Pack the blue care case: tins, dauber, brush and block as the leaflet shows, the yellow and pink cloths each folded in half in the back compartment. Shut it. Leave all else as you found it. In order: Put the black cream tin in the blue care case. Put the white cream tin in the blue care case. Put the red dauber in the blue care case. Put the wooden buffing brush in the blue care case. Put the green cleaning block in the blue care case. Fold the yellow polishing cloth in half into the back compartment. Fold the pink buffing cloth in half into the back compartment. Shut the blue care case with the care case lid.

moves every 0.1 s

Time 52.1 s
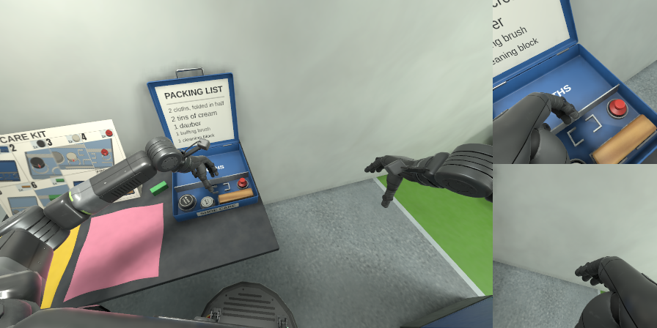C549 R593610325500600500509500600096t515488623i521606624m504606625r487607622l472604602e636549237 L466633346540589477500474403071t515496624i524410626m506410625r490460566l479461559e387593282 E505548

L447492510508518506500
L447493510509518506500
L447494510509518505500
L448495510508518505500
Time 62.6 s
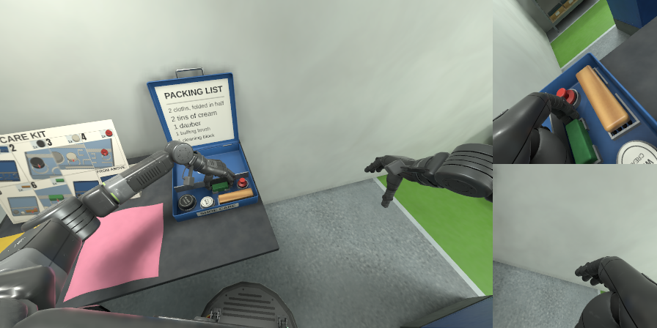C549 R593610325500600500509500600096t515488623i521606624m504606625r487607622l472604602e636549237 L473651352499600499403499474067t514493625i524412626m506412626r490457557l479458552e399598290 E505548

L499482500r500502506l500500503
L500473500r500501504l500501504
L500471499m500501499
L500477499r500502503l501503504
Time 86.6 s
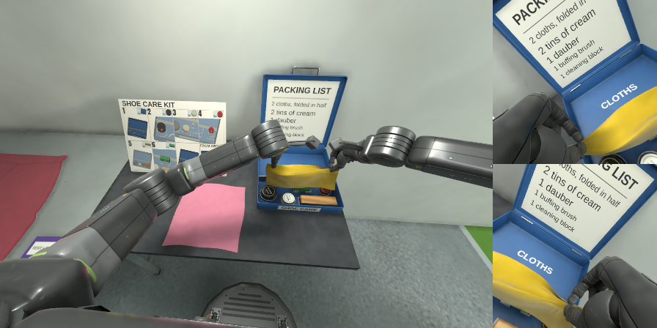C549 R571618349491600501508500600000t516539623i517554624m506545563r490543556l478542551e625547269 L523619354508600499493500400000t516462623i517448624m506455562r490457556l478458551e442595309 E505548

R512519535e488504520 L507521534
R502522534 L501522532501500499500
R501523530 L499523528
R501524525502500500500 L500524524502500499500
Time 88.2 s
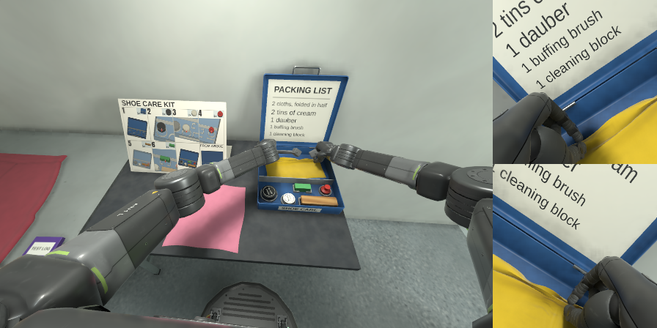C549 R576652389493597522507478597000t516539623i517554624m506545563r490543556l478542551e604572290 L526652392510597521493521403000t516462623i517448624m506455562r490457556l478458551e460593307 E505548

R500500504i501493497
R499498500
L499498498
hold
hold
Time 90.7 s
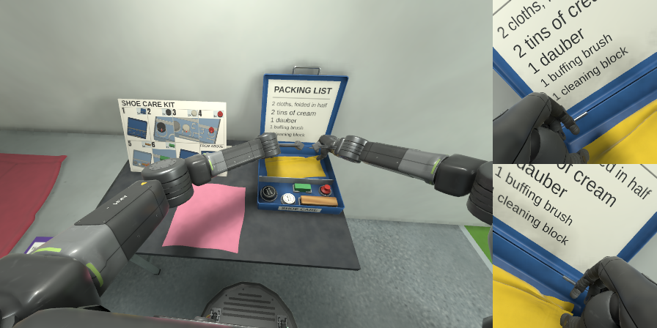C549 R575640385493598521507480598012t515528625i515566625m506543574r490540566l478539560e609565288 L526639389510598520493521402011t515472624i515434625m506457574r490460566l478461560e454588311 E505548

R498466483497500500500 L498466483
R498474486 L498474486497500500500
R499485492 L498485492
hold
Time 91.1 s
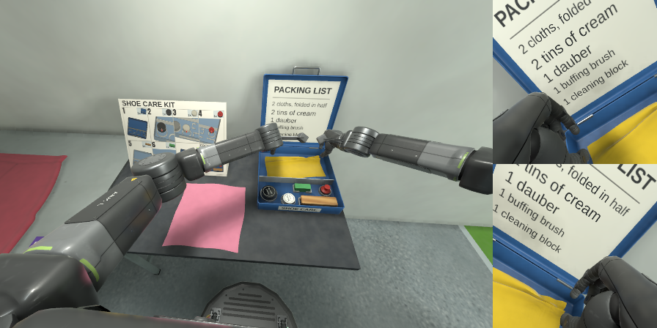C549 R575631381493598518507482598012t515528625i515566625m506543574r490540566l478539560e614559285 L525631384510598517493517402011t515472624i515434625m506457574r490460566l478461560e449585313 E505548

hold
hold
hold
B499500500
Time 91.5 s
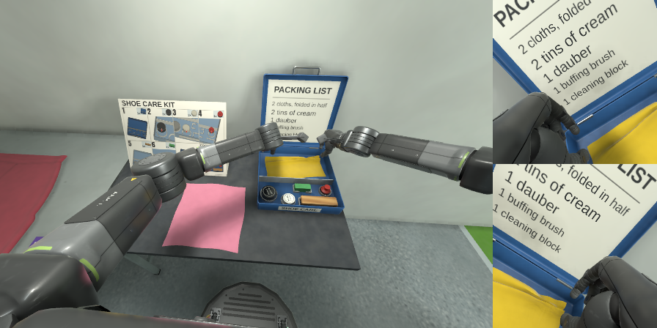C549 R575631381493598518507482598012t515528625i515566625m506543574r490540566l478539560e614558285 L525631384510598516493517402011t515472624i515434625m506457574r490460566l478461560e449585313 E505548

B490500501
B476500503
R499496496500500500500 B465500504
R498494493 B464500504
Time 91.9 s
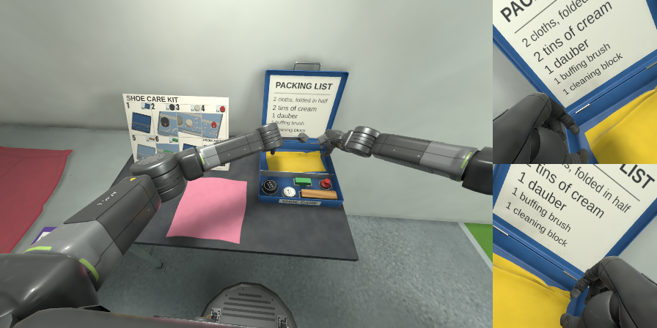C549 R575631380493598518507483598012t515528625i515566625m506543574r490540566l478539560e614558285 L525631383510598516493517402011t515472624i515434625m506457574r490460566l478461560e449585313 E505548

B474500503
hold
hold
hold
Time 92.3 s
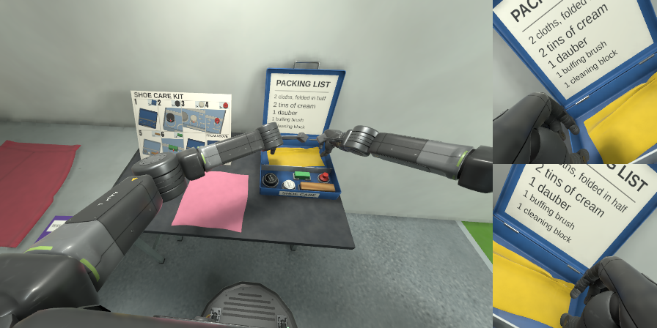C549 R575631382493598518507483598012t515528625i515566625m506543574r490540566l478539560e613558286 L525631385510598516493517402011t515472624i515434625m506457574r490460566l478461560e449585313 E505548

hold
hold
hold
hold
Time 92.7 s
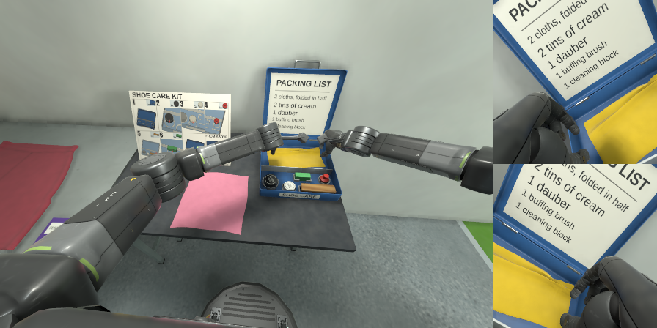C549 R575631381493598518507482598012t515528625i515566625m506543574r490540566l478539560e614558285 L525631384510598517493517402011t515472624i515434625m506457574r490460566l478461560e449585313 E505548

hold
hold
hold
hold
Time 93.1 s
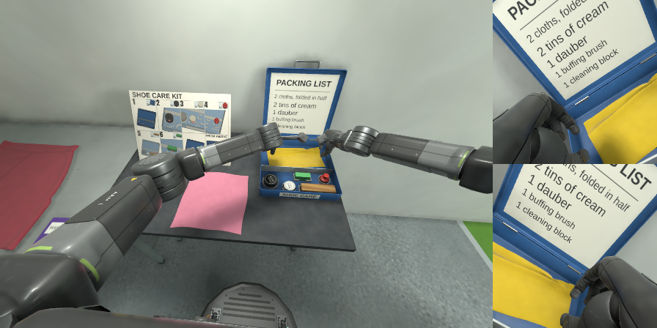C549 R575631381493598518507483598012t515528625i515566625m506543574r490540566l478539560e613558284 L525631384510598516493517402011t515472624i515434625m506457574r490460566l478461560e449585312 E505548

R486499495t500496500i500504500 L490490501t500505500i500495500
R471500492499500500500t500490500i500510500 L480481504t500511500i500489500
R454501487t500485499i500515500 L467471507t500515500i500485500
R445501484498500500500t500484499i500515500 L458467506t500515500i500485500
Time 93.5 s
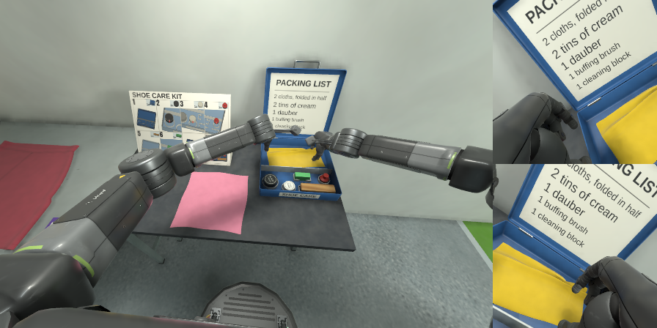C549 R563632378492598517507484598029t515516624i515578625m506543574r490540566l478539560e611559287 L517624386510598517493517402029t515484624i515422625m506457574r490460566l478461560e443583314 E505548

R441502479498500500500t500489500 L451467503e456486502
R441501476497501500500 L448469497499500500500
R442501473497501500500 L446473492498500500500
R442501472497500500500 L445476489t500501500
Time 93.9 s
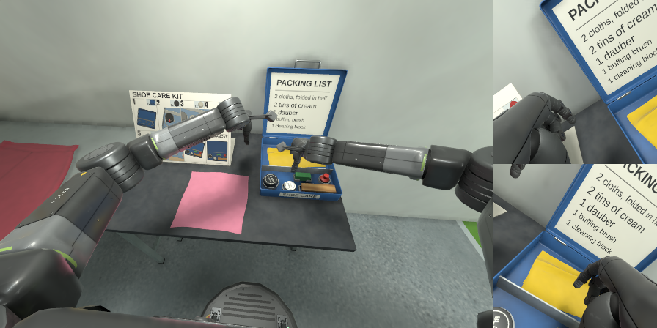C549 R541633369492599513508487599041t515508625i515585625m506543574r490540566l478539560e605562292 L498613385510598516493516402040t515491624i515415625m506457574r490460566l478461560e425579313 E505548

R443502470497500500500e473504518 L444483486497501500500
R445502470497500500500 L445488482496501500500
R445503468497500500500 L445492479496501501500e451491479
R447505467497500501500 L446497476496500501500
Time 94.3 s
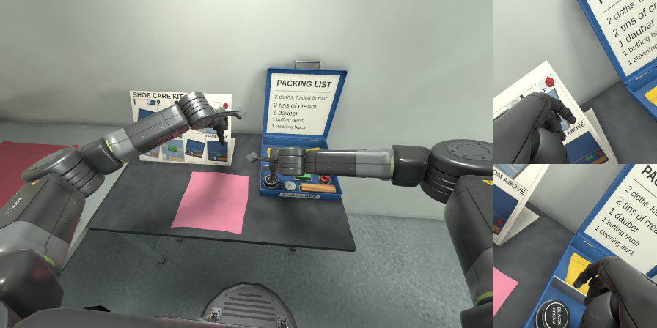C549 R520634357492599509508491599041t515508625i516585625m506543574r490540566l478539560e594564299 L477609378510599512492512401041t515492624i515415625m506457574r490460566l478461560e406576307 E505548

R447507466497501501500 L448503473495501501500
R449509467496501501500 L450508470495501500500
R451514467496500500500 L454515468495501500500
R457518470496500500500 L457521467496500500500
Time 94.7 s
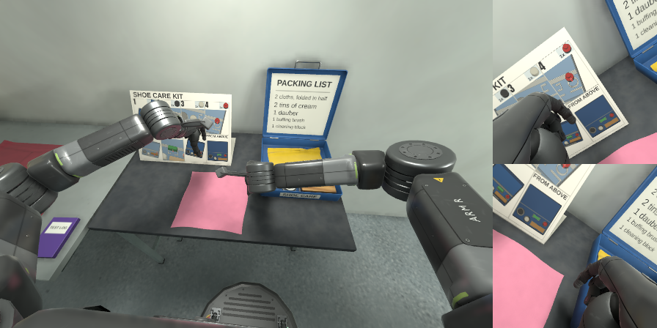C549 R500639344492600505509496600041t515508625i516585625m506543574r490540566l478539560e580570305 L458613367510599506491506401041t515492624i515415625m506457574r490460566l478461560e389575294 E505548

R469521477496500500500 L463527467496500500500
R481520486497501501500 L468533466496501501500
R492514493 L475539466e477499468
L481544468497501501500e482500472
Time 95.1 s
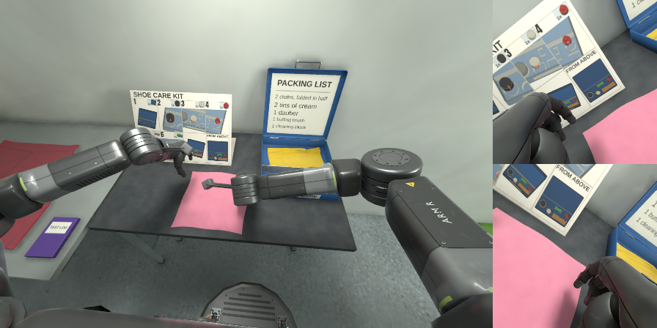C549 R493646339491600501510500600041t515508625i516585625m506543574r490540566l478539560e572575306 L446627354509600501491502400041t515492624i515415625m506457574r490460566l478461560e378575281 E505548

L488546470498500500500
L493546473
L498538479
L501527486
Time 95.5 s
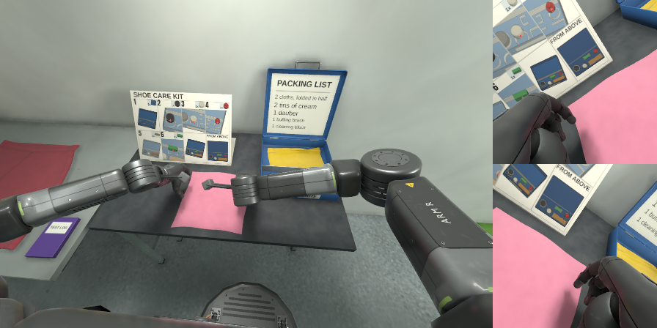C549 R493646340491600501510500600041t515508625i516585625m506543574r490540566l478539560e571576306 L443643345509600500491501400041t515492624i515415625m506457574r490460566l478461560e375578273 E505548

L502514492
L502505497
hold
R501499499
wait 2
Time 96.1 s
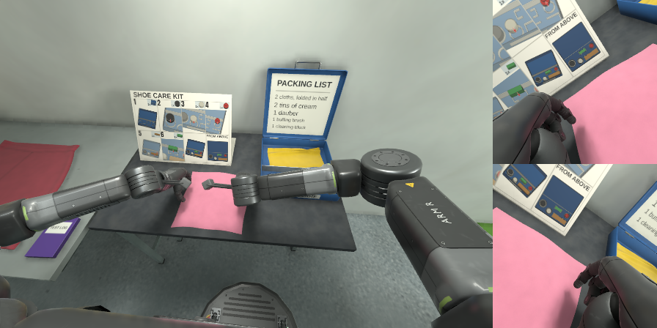C549 R493646340491600501510500600041t515508625i516585625m506543574r490540566l478539560e571576306 L443646344509600500491501400041t515492624i515415625m506457574r490460566l478461560e375580273 E505548

hold
R502499499 L502498499
hold
R502499499
L501499499
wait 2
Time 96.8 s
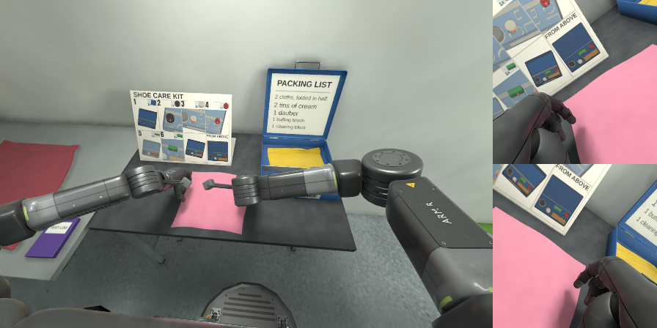C549 R494646339491600501510500600041t515508625i516585625m506543574r490540566l478539560e572576305 L443646344509600500491501400041t515492624i515415625m506457574r490460566l478461560e375580273 E505548

R501508499 L501507500
R501516498500501500500 L502516501500501500500
R501521498 L502521500
R501519499 L501519500500501500500
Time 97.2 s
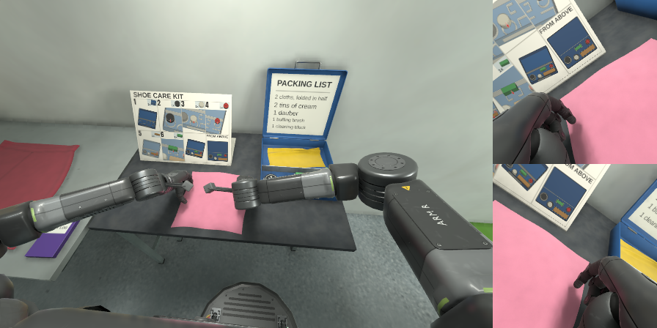C549 R494651339491600501510500599041t515508625i516585625m506543574r490540566l478539560e571579305 L444651345509600500490500401041t515492624i515415625m506457574r490460566l478461560e376582273 E505548

R501515499 L501515499
R501511499500500500500 L501511499
R501505499
hold
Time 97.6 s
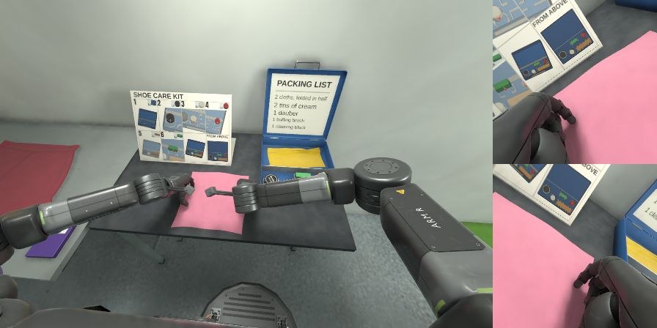C549 R494655340491600501511500599041t515508625i516585625m506543574r490540566l478539560e570581304 L444655345509600500489501401041t515492624i515415625m506457574r490460566l478461560e377584274 E505548

Rt500501500i499501500
hold
Li499500500
Rt500505500i499494500 Lt500494500i500505500
Ri500494500
hold
Ri500495500 Li500505500
Ri500495500 Li500505500
R501503499t501500500i500495500 Lt500499500
Li500505500
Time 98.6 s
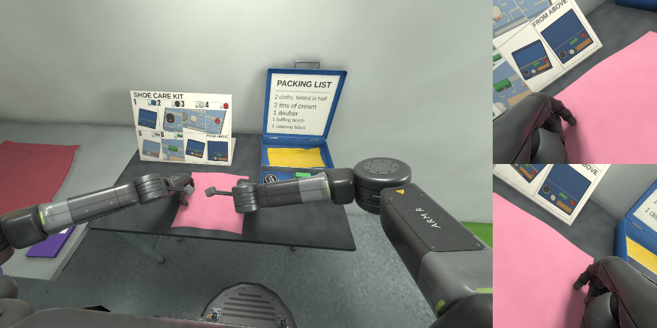C549 R494655340491600501510500599040t515507624i515582625m506543574r490540566l478539560e570581305 L444655345509600500489501401039t515492624i515418625m506457574r490460566l478461560e377584274 E505548

Ri500495500
Li500505500
Rt500501500i500495500
Rt500502500i500498500 Li500505500
Rt501507500i501494500m500500499r500500499l500500499
Rt501512500i501489499m500500497r500500497l501500497
Rt501513500i502487499 Li500501500
Rt501513500i501487499m500500497r500500497l501501497 Lt500494500i500505499r500500499l500500499
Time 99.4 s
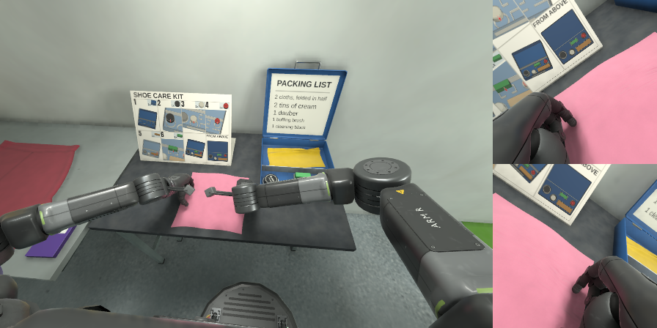C549 R493655339491600501510500599033t515510624i516573625m506543571r490540564l479539557e570581305 L444655345509600500489501401039t515492624i515419626m506457574r490460566l478461560e377584274 E505548

Rt501514499i501490499m500500497r500500497l501500497 Lt501489500i501509499m500500497r500500497l501500497
Rt501514499i500493499m500500497 Lt501486500i501513499
Rt501515499i500494499m500500497r500500497l500500498 Lt501486499i501511499m500500497r500500497
Rt501515498i500495499m500500497r500500497l500500498 Lt501485499i501508499m500500497r500500497l501500497
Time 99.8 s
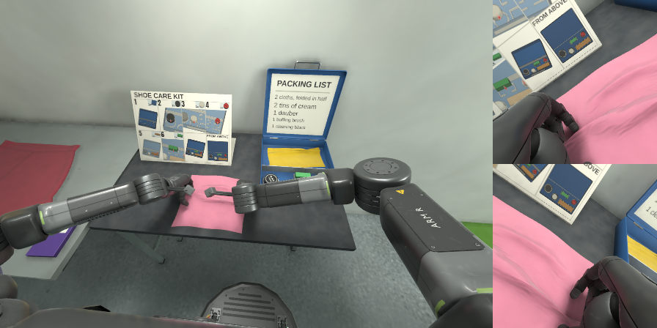C549 R493655339491600500510501599024t514514624i516564624m506543567r490540560l479540554e570581305 L444655345509600499489500401028t515487624i516432624m506457571r490460563l479461557e377584274 E505548

Rt501515498i500495499m500500497l500500498 Lt501485499i501506499m500500497r500500497
Rt501515498i500496499m500500497r500501497l500501498 Lt500486499i500505499m500500497r500500497
Rt501513498i500496499m500501498 Lt501485498i500505499m500500497r500500497l500500498
Ri501497500m500501498l500501499 Lt501485498i500504499m500500497l500500498
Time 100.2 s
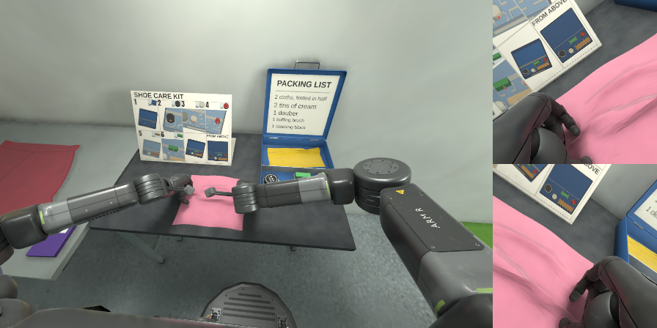C549 R493655339491600500510501599014t515522623i516559623m507544564r490541557l479541552e570581305 L444655345509600499489500401017t516479624i516438623m506456567r490460559l479461554e377584274 E505548

Rt500499501i499508503m500501501r500501501l500500501 Li500504499m500500497r500499497
R501500501500500500500i499504503m500500511r500499509l500498508 L501500501500500500500t500489499i500503500m500500497l500499498
Ri499501502 Lt500491499i500503500m500499498
Ri500498501 Lt500491499i500503500r499499499
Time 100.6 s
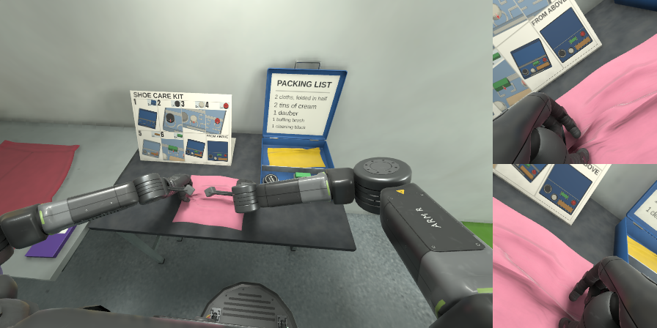C549 R493655339491600500510501599016t515521624i516561625m507543573r490540565l478539559e570581304 L444655344509600499489500401007t516471623i517442623m507456563r491459557l479460552e377584274 E505548

Ri500496500 Lt500493499i500504500m500499499l500499499
Rt500499500i500495500 Lt500494499i500504500r499498499
Lt500494498i500504499l500499500
Ri501494500 Lt500494499i500505499l500499500
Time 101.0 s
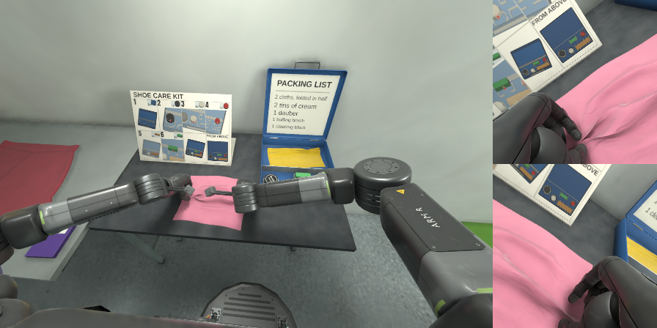C549 R493655339491600501510500599016t515520625i516558626m507544575r490540566l478539560e570581304 L444656344509600499489500401000t516465622i517446623m507455562r490458556l478459551e377584273 E505548

R501502498i501493500
R501504497i501492499 L501501499i500504499
R501505497t500506499i501494498 L501503499t500495499i501505499
Rt501511499i502490497m500500498r500500498l501501498
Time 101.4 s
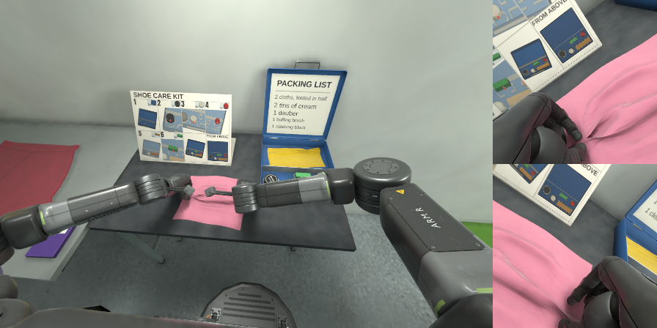C549 R493655340491600501510500599012t515521624i517552626m507544575r490540566l478539560e570581305 L444656345509600499489500401000t516464622i517447623m507455562r490458556l478458551e377584274 E505548

Rt501515498i503486495m500500497r500500497
Rt501516497i502490496m500500497l501501497 Lt501494499i501506498
Rt501515497i501494497m500500497r500500497l501500497
R502504502m500500497r500500497
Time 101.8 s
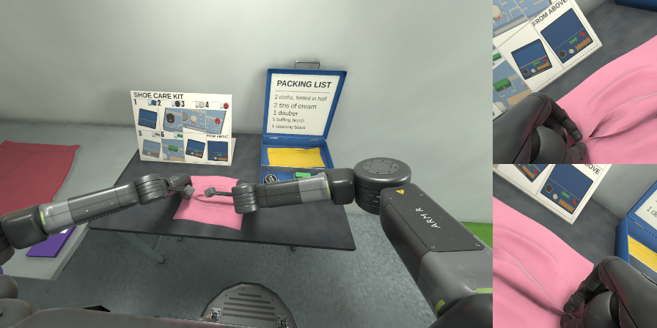C549 R493655339491600500510501599001t515526624i519541622m507544571r490540562l479540556e570581305 L444656345509600499489500401000t516463623i517446624m507455562r490458556l478458551e377584274 E505548

Rt501515497i500496498m500500497r500500497l500500498 Lt500494498i501507498
Rt501516497i500495498m500500497r500500497l500500498
R502504502m500500497l500500498
Rm500500497r500501497l500501498 Lt500493498
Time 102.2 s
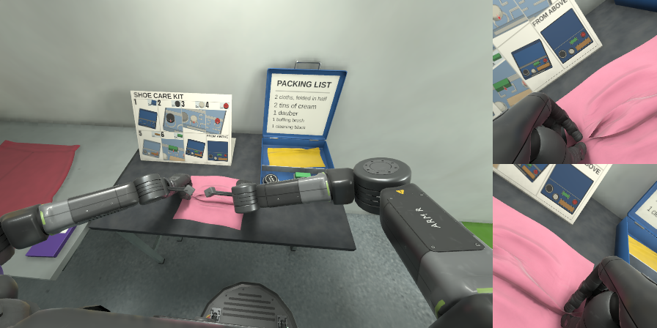C549 R493655339491600500510501599001t514527625i518541622m507544567r491540559l479540554e570581305 L444655345509600500489501401000t516463623i517447624m507455562r490458556l478458551e377584274 E505548

Rt502516496m500500497l500501498
R503501502m500500497l500501498 L500500499
R503497502r499501499 L500496499i501507497
R502491502m500501498r499501499l500501499 L501490500i501508497
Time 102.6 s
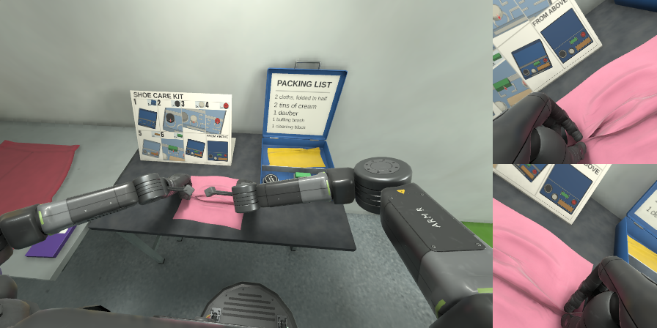C549 R493655339491600500510501599000t514528624i518542622m507544564r490541557l479541552e570581304 L444655344509600499489500401000t516462623i517447624m507455562r490458556l478458551e377584273 E505548

R501485501 L501484500
R501480499r500501499 L501479500
R501478498r500502499 L501477499
R501478499 L501477499
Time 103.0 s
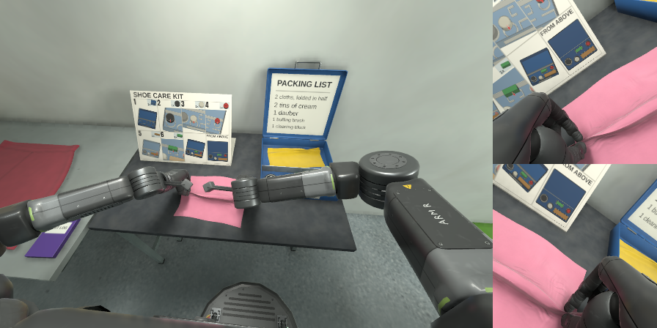C549 R493648339491600500510500599001t514528624i518542622m507545563r490543556l478542551e571577305 L444647344509600499489500401000t516462623i517447624m507455562r490458556l478458551e376581273 E505548

R501480499 L501479499
R501486500 L500485499
hold
L501498499
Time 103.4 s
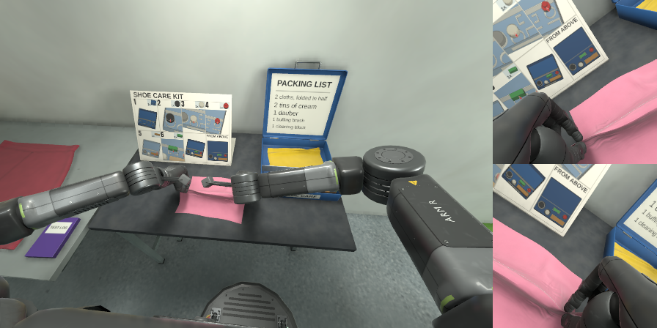C549 R494643339491600500510501599001t514528624i518542622m507545563r490543556l478542551e572574306 L444643344509600499489500401000t516462623i517447624m507455562r490458556l478458551e375579273 E505548

hold
hold
R501489499 L501489499
R501478499 L501478499
R501465499 L501465499
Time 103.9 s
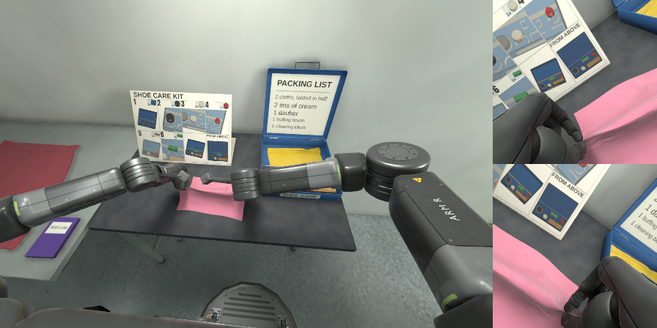C549 R494638339491600500510500599001t514528624i518542622m507545563r490543556l478542551e572572306 L444638344509600499489500401000t516462623i517447624m507455562r490458556l478458551e375578273 E505548

R501459498 L501458499
R500454499 L500453499
R500453499 L501453499
R501455499 L501455499e497483503
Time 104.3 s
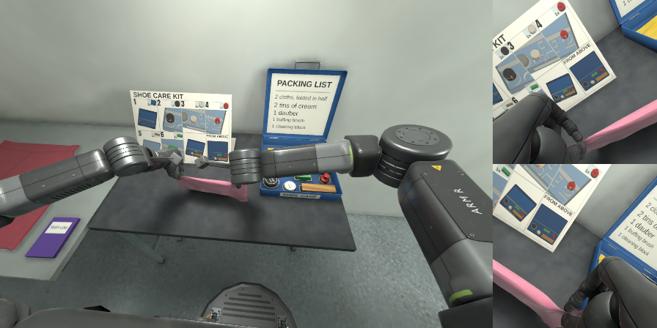C549 R493621339491600501510500599001t514528624i518542622m507545563r490543556l478542551e574563308 L444621344509600499489500401000t516462623i517447624m507455562r490458556l478458551e373572273 E505548

R501457500 L501457499
R501465499 L501465499
R501474499 L501474499
R501486499 L501486499
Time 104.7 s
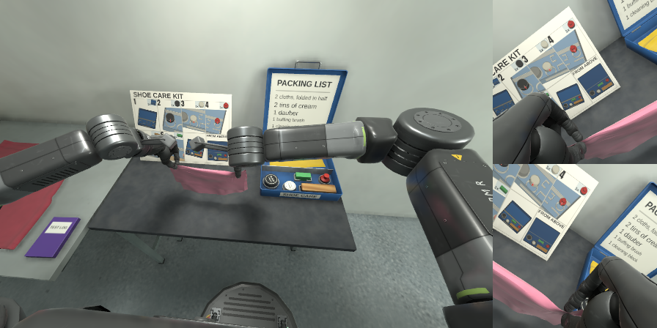C549 R493609339491600500510500599001t514528624i518542622m507545563r490543556l478542551e575555308 L444608344509600499489500401000t516462623i517447624m507455562r490458556l478458551e372567274 E505548

R501494499
hold
L501499499
hold
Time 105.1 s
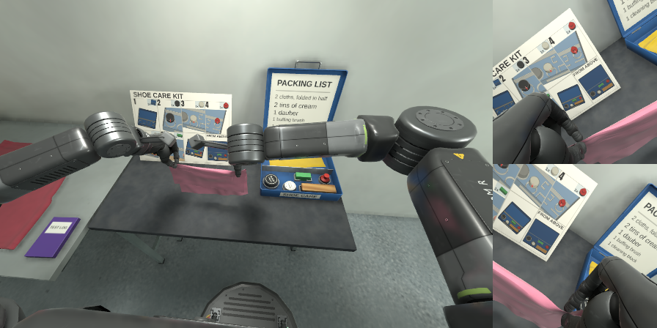C549 R493608339491600500510501599001t514528624i518542622m507545563r490543556l478542551e575554308 L444608344509600499489500401000t516462623i517447624m507455562r490458556l478458551e372567274 E505548

hold
hold
hold
B500499500
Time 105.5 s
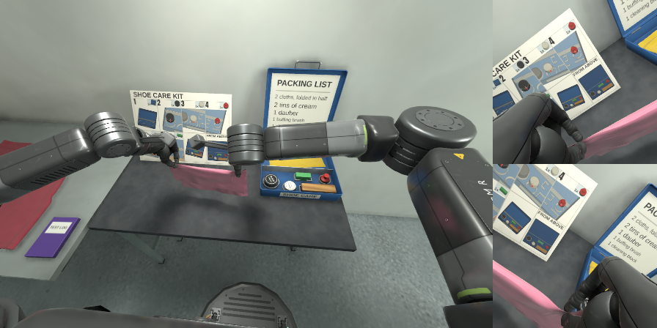C549 R493608339491600500510501599001t514528624i518542622m507545563r490543556l478542551e575554308 L444608344509600499489500401000t516462623i517447624m507455562r490458556l478458551e372567274 E505548

B503491500
B509478501
B515464501
B519453501
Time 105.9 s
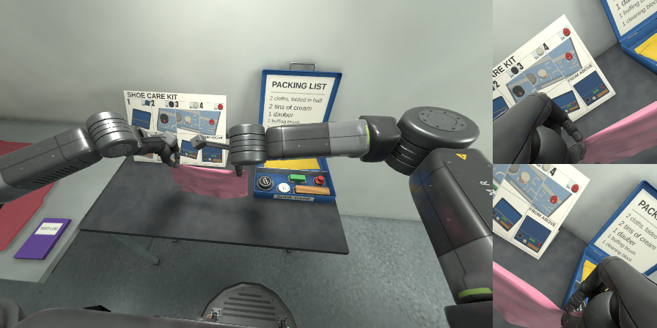C549 R495608339492600501510500599001t514528624i518542622m507545563r490543556l478542551e576554308 L445608345510600499489500401000t516462623i517447624m507455562r490458556l478458551e373567275 E505548

B521446501
B522445502
B521447502
B519454502
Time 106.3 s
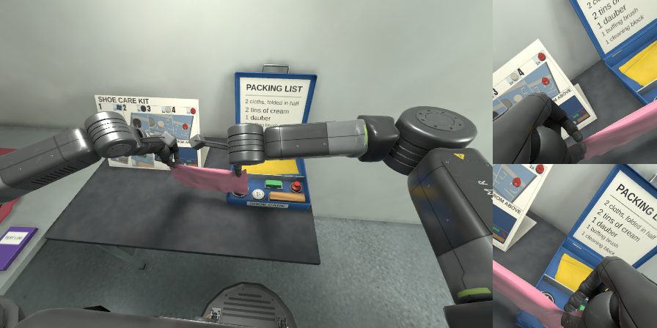C549 R493608339491600500510501599001t514528624i518542622m507545563r490543556l478542551e571554307 L443608344509600499489500401000t516462623i517447624m507455562r490458556l478458551e369567274 E505548

B514465501
B508479500
B503492500
hold
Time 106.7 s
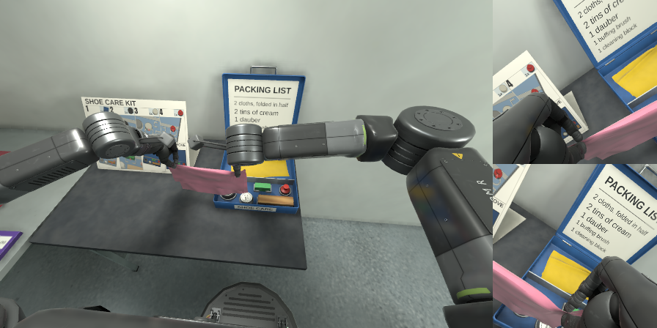C549 R492608338491600500510501599001t514528624i518542622m507545563r490543556l478542551e573554308 L443608344509600499489500401000t516462623i517447624m507455562r490458556l478458551e370567273 E505548

hold
hold
hold
hold
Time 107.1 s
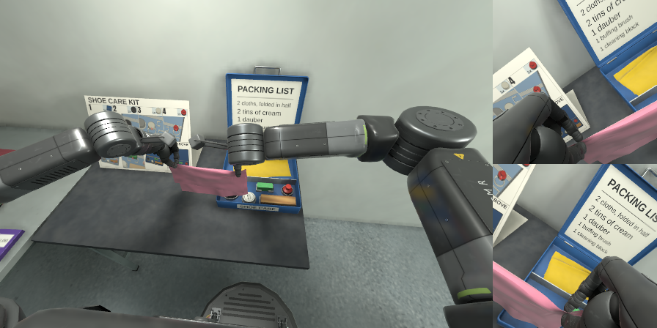C549 R494608339491600500510501599001t514528624i518542622m507545563r490543556l478542551e575554308 L444608344509600499489500401000t516462623i517447624m507455562r490458556l478458551e373567275 E505548

hold
hold
hold
R500499499
